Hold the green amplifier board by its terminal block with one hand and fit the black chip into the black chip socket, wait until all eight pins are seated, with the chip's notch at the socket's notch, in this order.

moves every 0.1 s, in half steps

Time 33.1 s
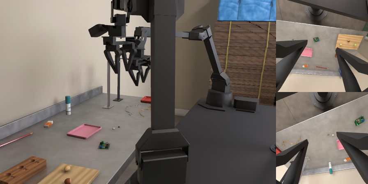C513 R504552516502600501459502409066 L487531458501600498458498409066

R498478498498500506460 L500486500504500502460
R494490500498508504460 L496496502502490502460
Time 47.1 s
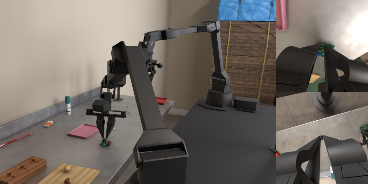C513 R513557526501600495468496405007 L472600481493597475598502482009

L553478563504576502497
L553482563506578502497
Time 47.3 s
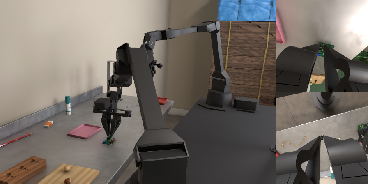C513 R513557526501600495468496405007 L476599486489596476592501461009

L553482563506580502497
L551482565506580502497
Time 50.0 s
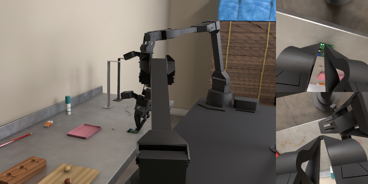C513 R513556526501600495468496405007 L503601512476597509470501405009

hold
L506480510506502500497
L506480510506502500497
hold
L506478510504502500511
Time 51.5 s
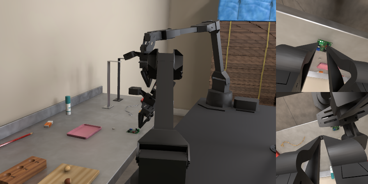C513 R513556526501600495468496405007 L505597511456589514472502404020

L522460506521504552500
L516468502519502552500
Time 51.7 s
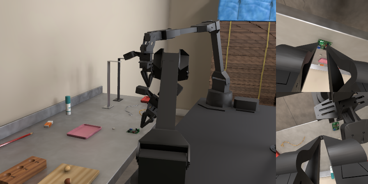C513 R513556526501600495468496405007 L507596511444581519471502404020

L514470502517502548500
L512476502516502542500
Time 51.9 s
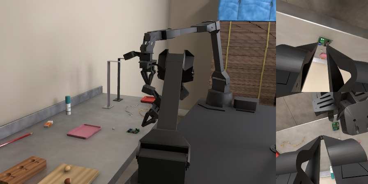C513 R513556526501600495468496405007 L508595510434572522471503404020

L510480504512502536500
L502484510512500526500
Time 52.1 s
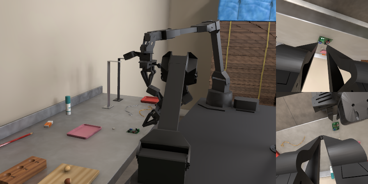C513 R513556526501600495468496405007 L508595510429566524470502405020

L494488516512500516500
L488488522
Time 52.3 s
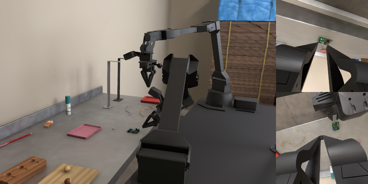C513 R513556526501600495468496405007 L508596510425562524470502405020

hold
hold
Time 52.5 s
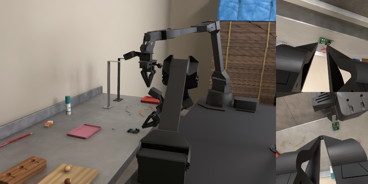C513 R513556526501600495468496405007 L508596511425561525470502405020

L492478514508498500500
hold
hold
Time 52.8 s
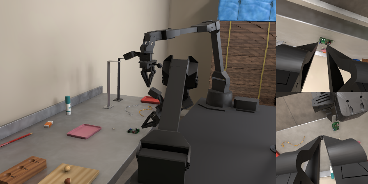C513 R513556526501600495468496405007 L508596511425561525470502405020

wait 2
L488488510506500500500
L482496508506502500500
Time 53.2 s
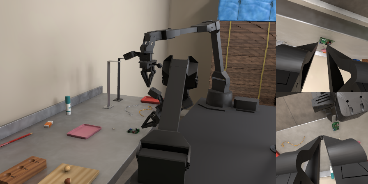C513 R513556526501600495468496405007 L507596512425561526470503405020

L474492510506504500500
L470482512508506498500
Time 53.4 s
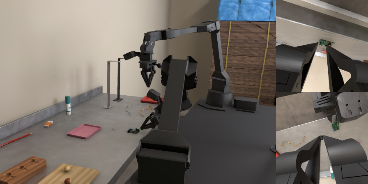C513 R513556526501600495468496405007 L506599511425561527468503405020

L472474514
L478468516510504498500
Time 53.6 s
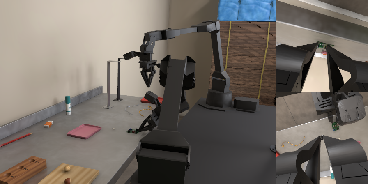C513 R513556526501600495468496405007 L504600511426561527467502406020

hold
hold
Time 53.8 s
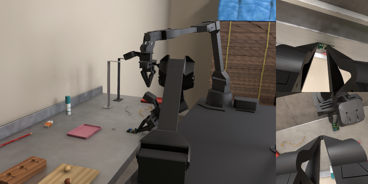C513 R513556526501600495468496405007 L503601511426561528466503406020

L496452516
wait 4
L494448518512500498500
L494444522514500498500
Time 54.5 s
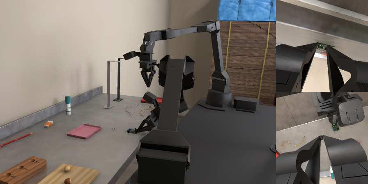C513 R513556526501600495468496405007 L503601512426561529466503406020

hold
hold
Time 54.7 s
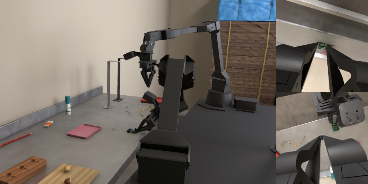C513 R513556526501600495468496405007 L503601512427561529466504406020

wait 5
L494446518
L494444518
hold
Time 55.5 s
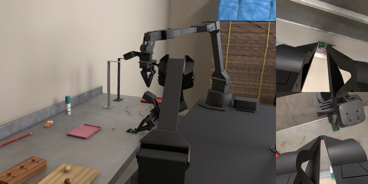C513 R513556526501600495468496405007 L503601512427561529466504406020

hold
L496446518512500498500
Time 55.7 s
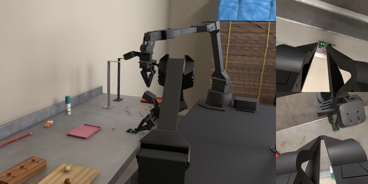C513 R513556526501600495468496405007 L503600512427561529466504406020

hold
hold
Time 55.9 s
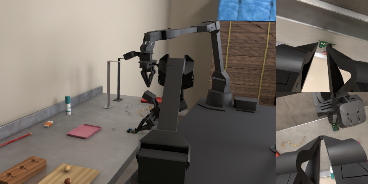C513 R513556526501600495468496405007 L503600513427561530465505406020

hold
hold
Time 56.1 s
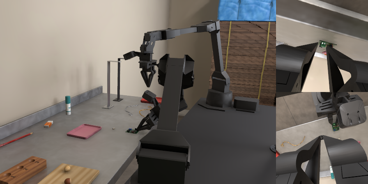C513 R513556526501600495468496405007 L503600513427561530465505406020

L494450514510498500487
hold
